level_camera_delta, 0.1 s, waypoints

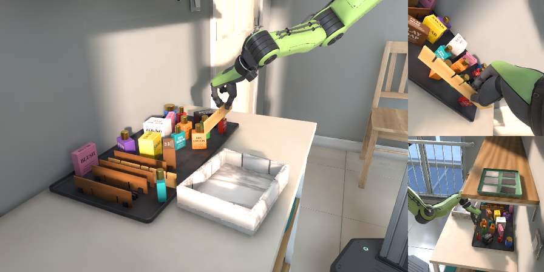R 60 295 877, 7 95 30, -91 -7 42, 0, tips 15 40 124, 23 54 125, 6 54 125, -10 42 56. Base. Camera 1189, -1 41 91, 100 1 0

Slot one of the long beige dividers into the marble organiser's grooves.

R501464499505500501500t501509497i499495498m500496498r500500500 B500500500
